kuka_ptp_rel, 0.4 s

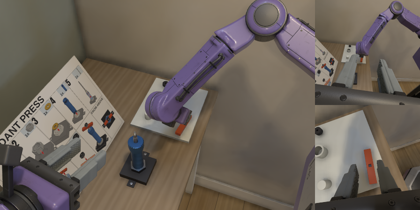R joints 112 17 43 93 -50 -104 9, 504 -226 92, -2 -61 -79, -100 3 0, 38. L joints 158 50 20 94 45 -86 112, 495 197 441, 0 -95 -31, -100 0 0, 42. Torso joints 770. Base. Camera 256 383 871, 32 -58 -74, -88 -48 -1

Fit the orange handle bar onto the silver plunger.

R: PTP_REL {A1 0.14, A2 0.35, A3 -0.17, A4 0.70, A5 -0.78, A6 0.53, A7 -0.09}
L: PTP_REL {A1 0.19, A2 -0.02, A3 -0.03, A4 0.21, A5 -0.07, A6 0.18, A7 -0.01}
